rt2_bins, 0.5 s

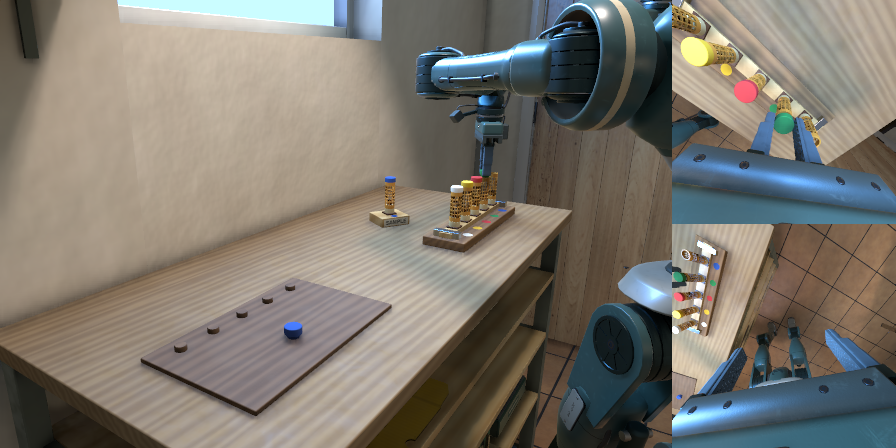R 399 -121 377, 0 0 -100, 0 -100 0, 110. L 561 153 140, 0 -1 -100, 98 -18 1, 26. Base. Camera -690 648 392, 95 -9 -29, -10 -100 0

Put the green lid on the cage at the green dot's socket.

0 128 128 128 128 128 128 0 128 128 123 128 128 128 199 128 128 128
